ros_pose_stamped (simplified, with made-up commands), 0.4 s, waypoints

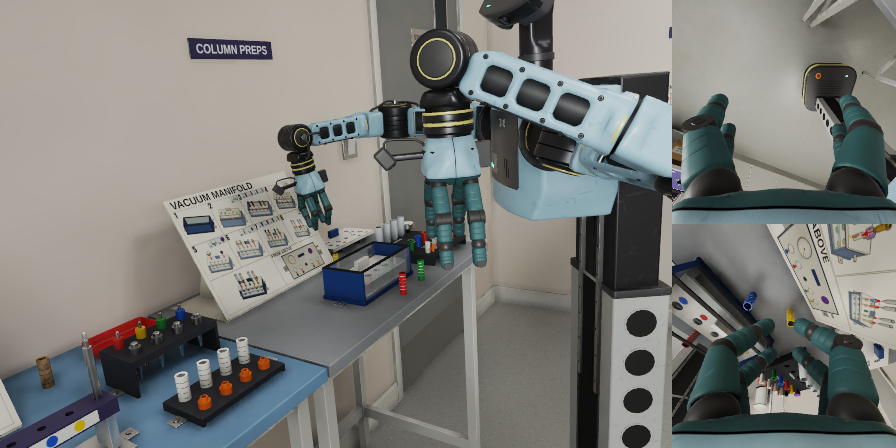R 529 -231 152, -16 -9 -98, 45 -89 1, 18, tips 19 -17 131, 19 18 131, -19 18 132, -19 -16 131. L 293 422 263, 0 -1 -100, 0 -100 1, 112, tips 19 66 131, 19 -66 131, -19 -66 131, -19 66 131. Base. Camera 394 1059 451, 7 -97 -23, -99 -5 -9
right_pose: {position: {x: 0.5286, y: -0.2307, z: 0.1519}, orientation: {x: 0.969, y: 0.232, z: -0.087, w: 0.024}}
right_gripper: {position: 0.0182}
right_thumb: {thumb_x: 0.0186, thumb_y: -0.0169, thumb_z: 0.1311}
right_index: {index_x: 0.0186, index_y: 0.0176, index_z: 0.1314}
right_middle: {middle_x: -0.0186, middle_y: 0.0176, middle_z: 0.1316}
right_ring: {ring_x: -0.0186, ring_y: -0.0161, ring_z: 0.1306}
left_pose: {position: {x: 0.2927, y: 0.4219, z: 0.2631}, orientation: {x: 1.000, y: 0.000, z: -0.002, w: 0.003}}
left_gripper: {position: 0.1117}
left_thumb: {thumb_x: 0.0186, thumb_y: 0.0661, thumb_z: 0.1311}
left_index: {index_x: 0.0186, index_y: -0.0661, index_z: 0.1310}
left_middle: {middle_x: -0.0186, middle_y: -0.0661, middle_z: 0.1310}
left_ring: {ring_x: -0.0186, ring_y: 0.0661, ring_z: 0.1310}
base: {forward: 0.0000, left: 0.0000, turn_left: 0.000}

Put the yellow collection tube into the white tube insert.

right_pose: {position: {x: 0.5257, y: -0.2367, z: 0.1520}, orientation: {x: 0.969, y: 0.232, z: -0.084, w: 0.021}}
right_thumb: {thumb_x: 0.0187, thumb_y: -0.0163, thumb_z: 0.1313}
right_index: {index_x: 0.0186, index_y: 0.0175, index_z: 0.1314}
right_middle: {middle_x: -0.0186, middle_y: 0.0175, middle_z: 0.1317}
right_ring: {ring_x: -0.0186, ring_y: -0.0165, ring_z: 0.1307}
left_pose: {position: {x: 0.2899, y: 0.4155, z: 0.2664}, orientation: {x: 1.000, y: 0.000, z: 0.000, w: -0.001}}
base: {forward: -0.0147, left: -0.0256, turn_left: 0.007}
